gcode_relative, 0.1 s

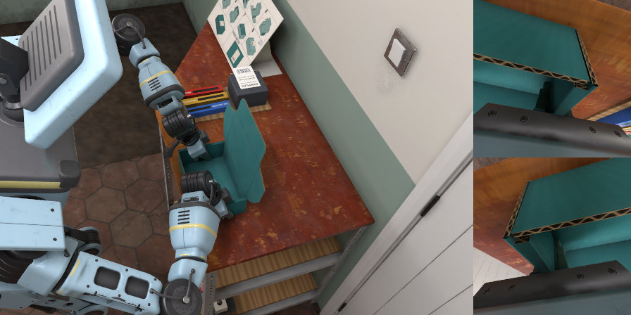R 541 -108 21, 45 -2 -89, 1 100 -2, 9. L 541 117 20, 44 -1 -90, 0 100 -1, 12. Base. Camera 286 -687 1120, 25 56 -79, 94 -32 8

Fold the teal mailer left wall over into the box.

T1 G91 G1 X0.0 Y0.0 Z0.0 A0.0 B0.0 C0.0 S25.8
T2 G91 G1 X0.0 Y0.0 Z0.0 A0.0 B0.0 C0.0 S23.6
